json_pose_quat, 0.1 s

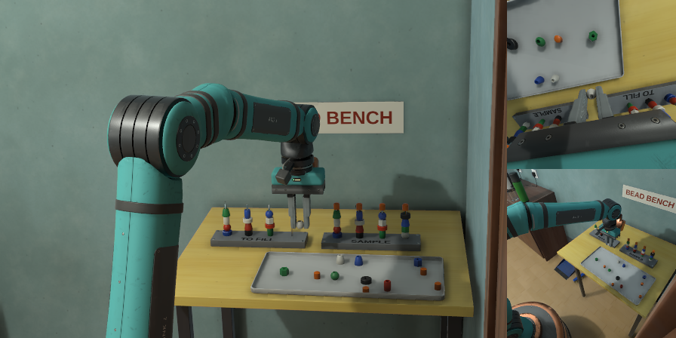R 647 -385 88, 0 0 -100, 31 95 0, 17. Camera -1025 -99 757, 95 -11 -30, -13 -99 -5
{"arm": {"position": [0.647, -0.385, 0.088], "rotation": [0.001, -0.158, -0.987, 0.001], "gripper": 0.017}}

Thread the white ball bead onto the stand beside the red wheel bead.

{"arm": {"position": [0.697, -0.384, 0.114], "rotation": [0.000, -0.158, -0.987, 0.000], "gripper": 0.013}}
